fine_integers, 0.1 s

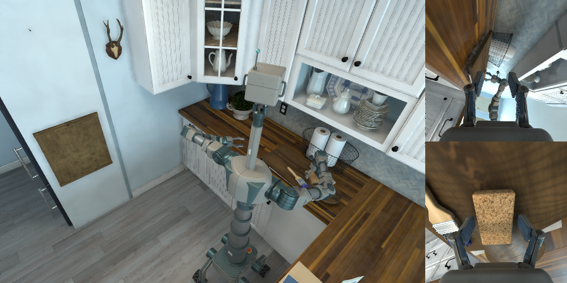R 609 -172 59, 1 0 -100, 83 -55 1, 84. L 460 395 136, 75 -65 -12, 27 14 95, 50. Base. Camera -881 -510 1469, 57 52 -64, 69 -72 3
60941,-17218,5905,27599,14838,95,8390,45974,39530,13625,14398,9179,4264,4983,0,0,0

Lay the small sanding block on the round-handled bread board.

60965,-17195,6227,27624,14819,82,8388,45980,39537,13620,14398,9178,4263,4983,0,0,0
